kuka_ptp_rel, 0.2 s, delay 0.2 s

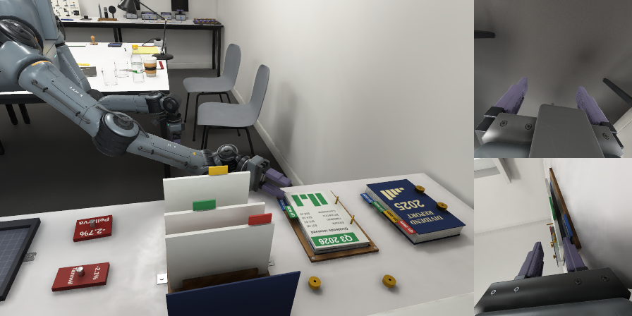R joints 48 34 -70 44 45 -54 -22, 700 -588 794, 54 -83 -11, -6 9 -99, 39. L joints 16 -8 -22 81 -6 -99 28, 491 44 635, 0 0 -100, 0 -100 0, 94. Torso joints 291. Base. Camera 303 -1183 1310, 32 79 -52, 94 -35 5

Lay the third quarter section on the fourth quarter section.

R: PTP_REL {A1 1.57, A2 1.75, A3 -0.24, A4 3.49, A5 -0.70, A6 -1.15, A7 -3.92}
R: GRIP(38.6)
